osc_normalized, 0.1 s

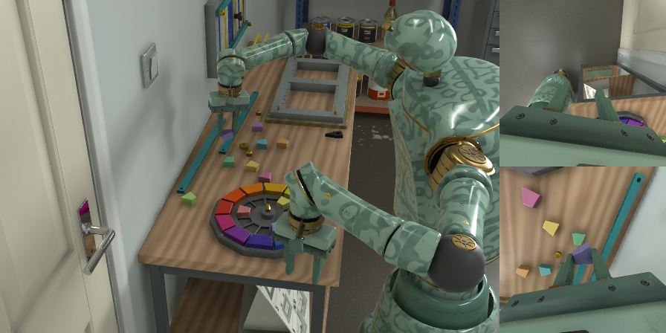R 612 -297 116, 8 2 -100, 95 29 8, 32. L 432 356 146, 0 0 -100, 87 -49 0, 48. Base. Camera 528 1282 973, 1 -85 -53, -100 -1 -1

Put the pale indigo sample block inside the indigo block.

[0.021, 0.125, -0.018, 0.011, 0.001, 0.091, 0.66, 0.000, 0.000, 0.000, 0.000, 0.000, 0.000, 0.13, 0.000, 0.000, 0.000]
